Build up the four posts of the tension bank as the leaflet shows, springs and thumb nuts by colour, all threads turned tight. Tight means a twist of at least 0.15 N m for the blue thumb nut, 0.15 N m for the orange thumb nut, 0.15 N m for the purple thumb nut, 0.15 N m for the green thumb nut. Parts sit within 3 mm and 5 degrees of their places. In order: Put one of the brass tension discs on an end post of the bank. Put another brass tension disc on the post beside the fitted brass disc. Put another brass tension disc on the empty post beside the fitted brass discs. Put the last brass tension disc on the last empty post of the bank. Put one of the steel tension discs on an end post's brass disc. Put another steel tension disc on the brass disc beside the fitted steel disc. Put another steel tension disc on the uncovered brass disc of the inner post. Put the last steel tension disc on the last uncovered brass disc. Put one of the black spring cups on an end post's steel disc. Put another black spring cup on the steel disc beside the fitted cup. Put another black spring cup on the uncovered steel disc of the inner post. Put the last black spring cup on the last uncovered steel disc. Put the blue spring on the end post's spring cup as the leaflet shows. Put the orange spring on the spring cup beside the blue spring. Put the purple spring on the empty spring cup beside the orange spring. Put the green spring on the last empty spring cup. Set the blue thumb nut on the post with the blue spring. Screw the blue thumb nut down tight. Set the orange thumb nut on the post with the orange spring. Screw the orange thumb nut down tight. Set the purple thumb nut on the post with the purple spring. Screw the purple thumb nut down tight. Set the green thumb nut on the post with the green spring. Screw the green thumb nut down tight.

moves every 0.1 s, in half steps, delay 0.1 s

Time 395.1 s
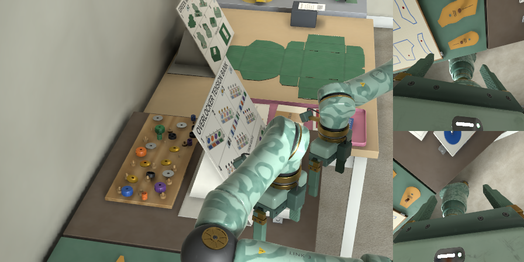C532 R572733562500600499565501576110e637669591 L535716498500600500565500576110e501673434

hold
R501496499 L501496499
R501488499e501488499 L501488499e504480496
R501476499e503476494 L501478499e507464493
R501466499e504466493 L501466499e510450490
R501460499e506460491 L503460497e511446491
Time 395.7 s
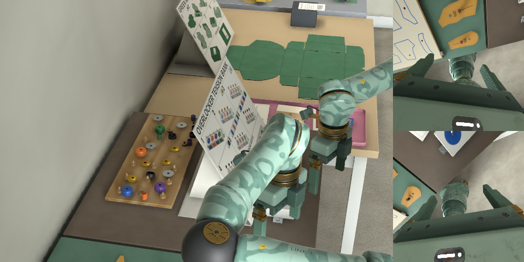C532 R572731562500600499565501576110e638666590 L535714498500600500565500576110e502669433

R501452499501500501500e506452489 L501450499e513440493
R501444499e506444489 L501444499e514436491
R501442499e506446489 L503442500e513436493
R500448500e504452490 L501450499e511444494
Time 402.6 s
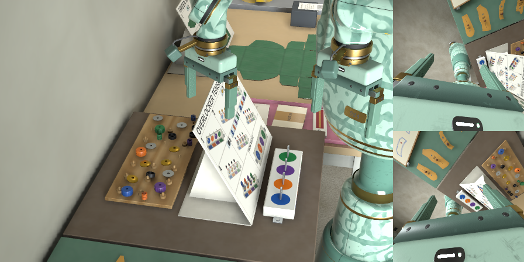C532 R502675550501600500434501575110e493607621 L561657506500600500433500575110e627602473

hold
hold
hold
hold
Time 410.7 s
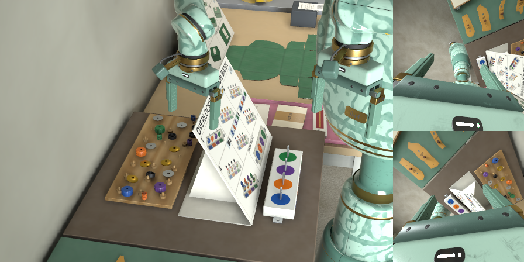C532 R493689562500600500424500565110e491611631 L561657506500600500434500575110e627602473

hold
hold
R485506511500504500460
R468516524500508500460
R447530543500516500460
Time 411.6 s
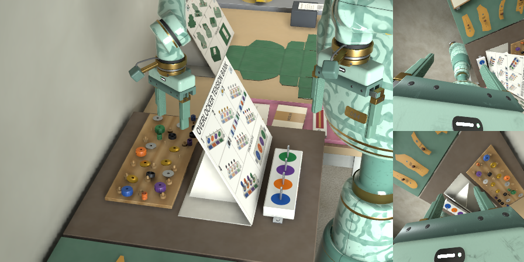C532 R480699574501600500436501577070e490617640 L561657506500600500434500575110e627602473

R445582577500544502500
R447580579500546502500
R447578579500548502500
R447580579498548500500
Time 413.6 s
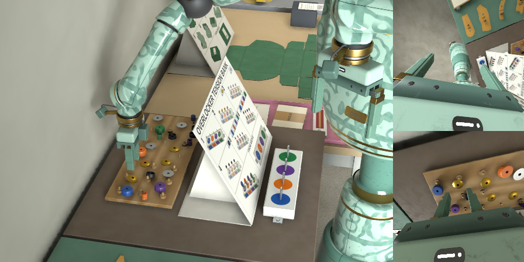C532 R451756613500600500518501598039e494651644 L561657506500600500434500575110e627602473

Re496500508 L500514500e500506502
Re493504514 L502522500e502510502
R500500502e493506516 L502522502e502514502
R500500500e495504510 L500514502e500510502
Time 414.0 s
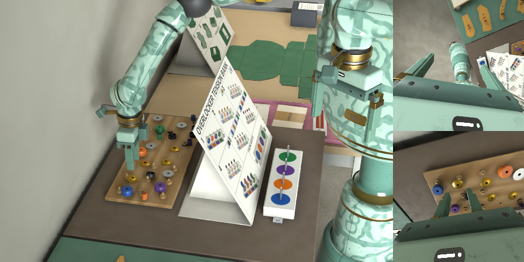C532 R451755613500600500518500598039e494651645 L561660505500600500434500575110e627604474

Le498504502
hold
hold
L502500500
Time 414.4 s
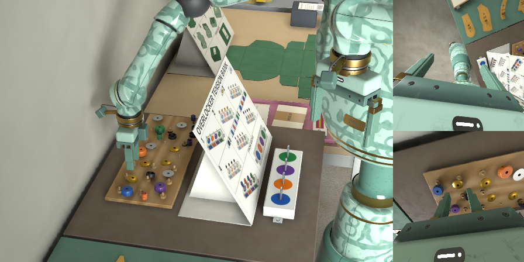C532 R451755613500600499518501598039e493651647 L561662506500600499434500575110e627605474

hold
R500502500502504504500
R502512500507516516500
R504524498510528529500e500504496
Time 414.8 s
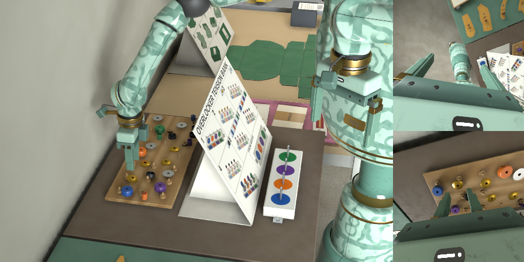C532 R451757613495600502523499597039e493651646 L561662506500600500433500575110e627605474

R504530496510534535500e504516494
R502530496508532533500e505522484
R496530498505520520500
R494532502
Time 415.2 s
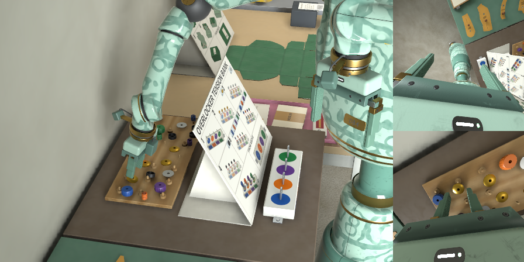C532 R452762612477597510541500591039e493654644 L561662506500600500433500575110e627605474

R492528504
R496520504500500502500
hold
R500500500
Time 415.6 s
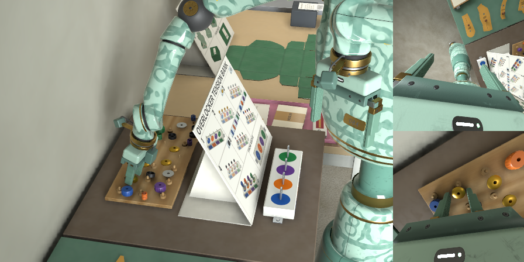C532 R451768613476596511543500590039e495658641 L561662506500600500433500575110e627605474

hold
hold
R500500500500500500483
hold
hold
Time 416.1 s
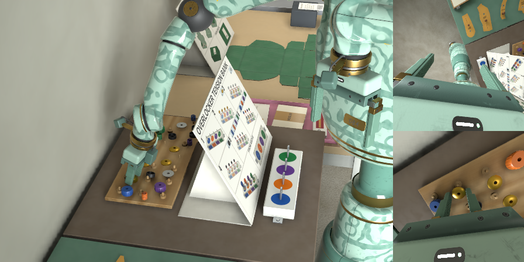C532 R450768613476596511543500590030e495659640 L561662506500600500433500575110e627605474

hold
R500496500
R504486500
R506476498
R506472496
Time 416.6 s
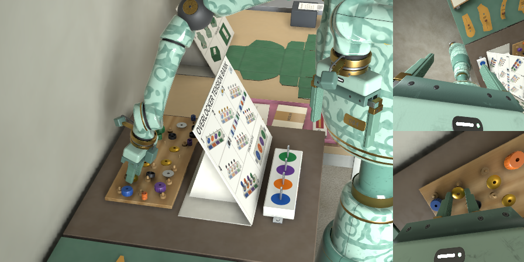C532 R451765613475596511543500590030e494657642 L561662506500600500433500575110e627605474

R506474498
R504484500
hold
hold
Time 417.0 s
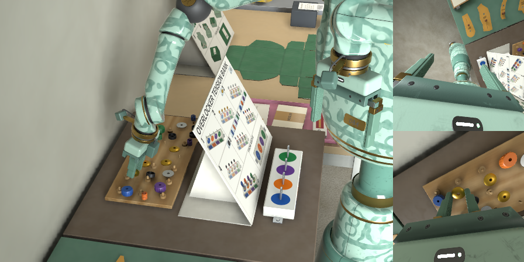C532 R452762612476596511543500590030e493654644 L561662506500600500433500575110e627605474

hold
R500500500 L502496500
Re503498490 L502488500e502486502
Re505494484 L502478500e502474502
Re507492482 L500476500e500470504
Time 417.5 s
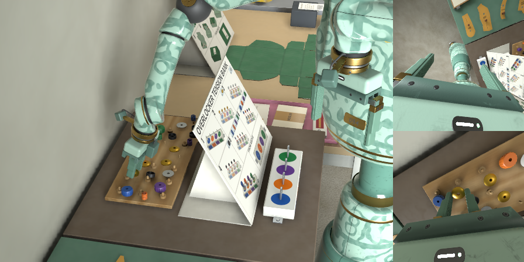C532 R451762612476596511543500590030e494654643 L561661506500600500433500575110e627604474

R502500500 L500482500e500478502
L500490500
hold
hold
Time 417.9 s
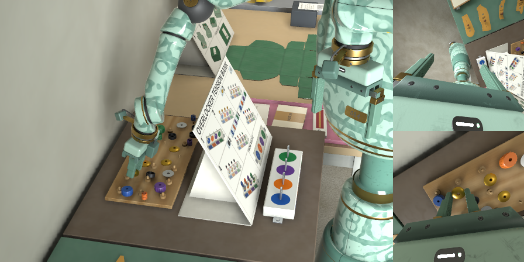C532 R452762612476596511543500590030e495653641 L561658505500600500433500575110e627599474

hold
hold
R503482488500498500500
R506468470500496498500
R512464437502490496500
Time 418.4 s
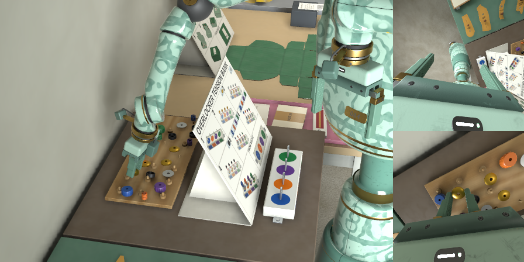C532 R452759610476596511541500591030e494651641 L561657506500600499433500575110e627599474

R520470405502486494500
R529476384502482494500
R536484376502480492500
R546488377502478492500e513506415
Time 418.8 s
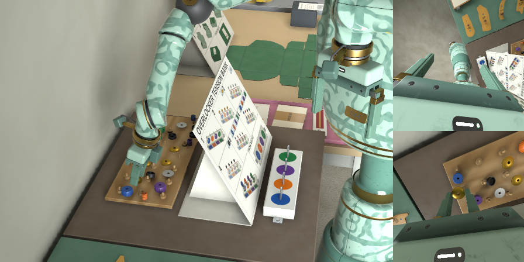C532 R457754587479597510530497595030e494651628 L561658505500600499433500575110e627599474

R555488381502476492500e517504417
R565486388502472492500e518502427
R577484394500472492500e518502435
R588482405501472490500e517496445
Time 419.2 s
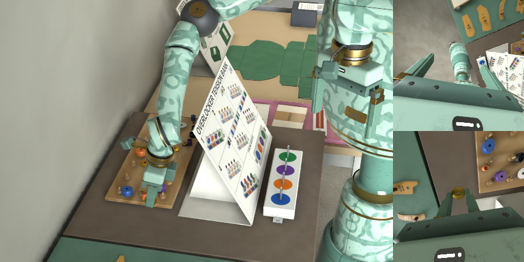C532 R471751563483598508511494599030e498651612 L561658505500600499433500575110e627599474

R599480418501470490500e515492451
R608476430501468490500e512486461
R615474447501470490500e510484469
R620472469501470490500e503480480
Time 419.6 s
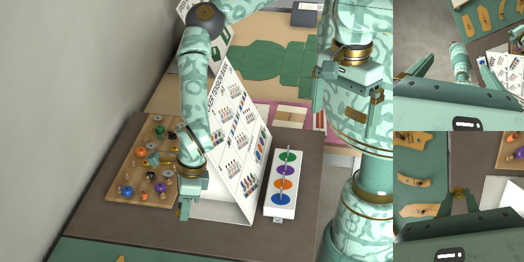C532 R493747548488599505489493599030e501649603 L561657505500600500433500575110e627599474

R625474496499470490500e497480490
R620480529499470490500
R613486557499472490500
R605496581500474492500
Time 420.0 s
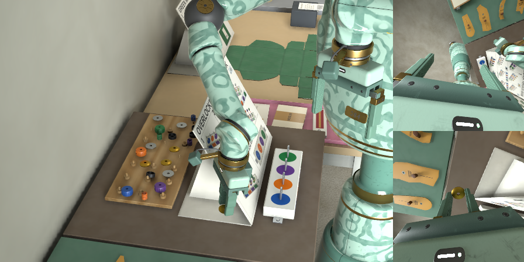C532 R515742550493600503469495595030e500645603 L561658505500600500433500575110e627599474

R597506592498474492500
R592516598498476492500
R588522598498478492500e497538544
R581528591500482494500e503554548
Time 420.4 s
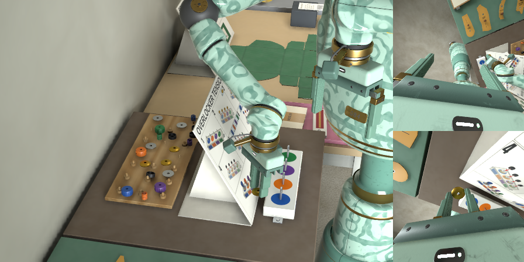C532 R537745572498600500451499587030e497649614 L561658505500600500433500575110e627599474

R569534580500486496500e509558545
R549536557498490498500e514552537
R528532534500492498500e514544533
R513518515e509528523
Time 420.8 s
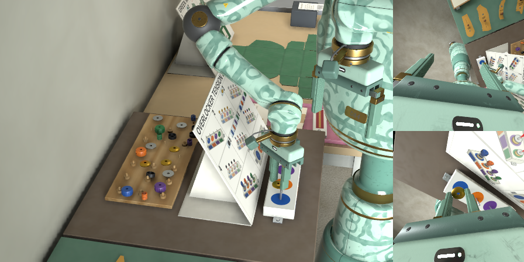C532 R547751584500600500444500583030e498657620 L561657506500600500433500575110e627599474

hold
R500500500
hold
R500500500500500502500
R502500502500500508500
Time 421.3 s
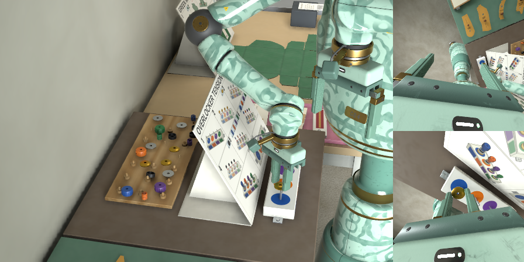C532 R548753584500600500443500582030e499661623 L561657505500600500433500575110e627599474

R506500504499500514500
R508498504499500516500e514522493
R506502502499500510500e514522503
R502508500e509518511
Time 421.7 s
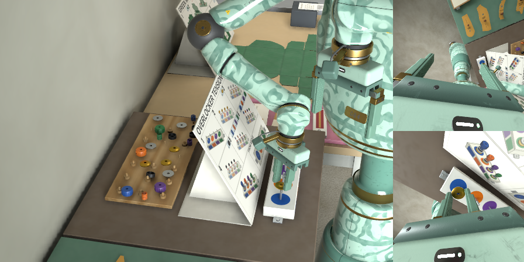C532 R549753585492600500443496582030e501664621 L561657505500600500433500575110e627599474

R500510500e506512508
R500510502
R500510500
R500510500
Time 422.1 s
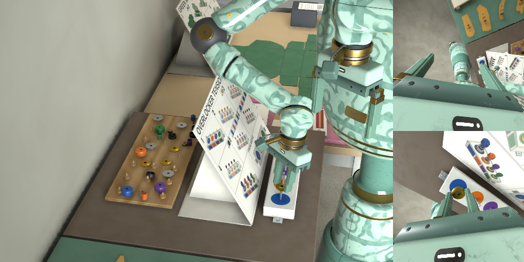C532 R549755585491600500443495582030e503666623 L561658506500600500434500575110e627599474

R500510500
R500510500
R500510500
R500510500
